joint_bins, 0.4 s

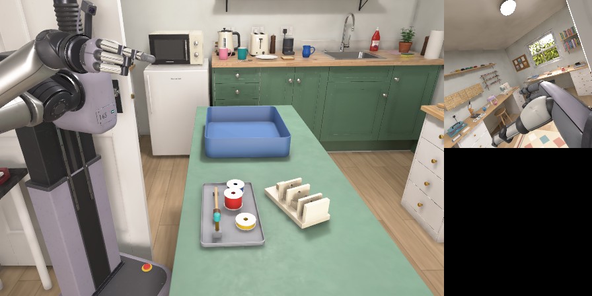R joints 151 94 64 129 42 61 -50, 487 -311 500, 90 39 -19, 42 -89 19, 61, tips 13 -11 103, 13 89 104, 5 37 63, -9 34 55. Torso joints 782. Base. Camera 780 -754 583, -31 85 -43, 94 34 -1

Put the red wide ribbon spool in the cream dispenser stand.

129 130 129 129 129 128 126 193 128 128 128 128 128 128 128 128 128 128 128 128 128 150 162 165
